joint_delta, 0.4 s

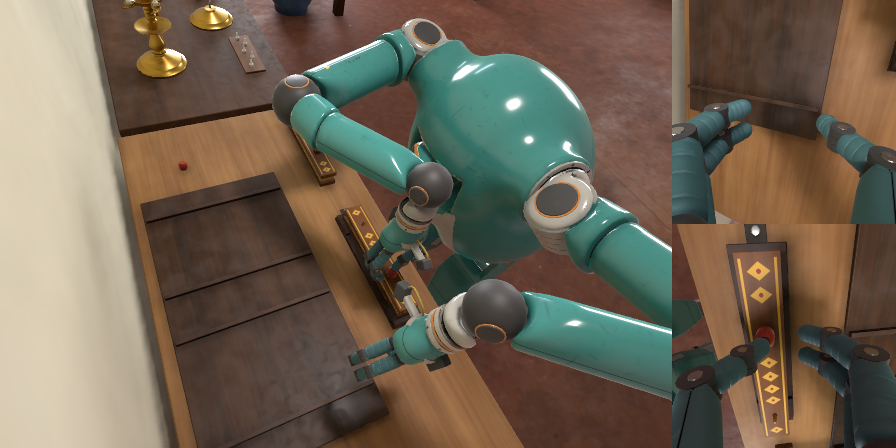R joints 115 14 -70 107 -95 96 -62, 304 129 91, 9 1 -100, 100 -2 9, 25, tips 0 -21 145, 12 21 147, -12 21 147. L joints 75 113 -45 134 -78 57 -129, 427 295 150, 35 -22 -91, -94 -8 -34, 58, tips 0 38 145, 12 -37 146, -12 -37 146. Torso joints 400. Base. Camera 644 445 793, -33 -51 -80, -91 41 11

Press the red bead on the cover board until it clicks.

R488497482498481490499502t500498503i500500500m500500500 L500498500496501501497501t500500500i500500500m500500500 B500500500
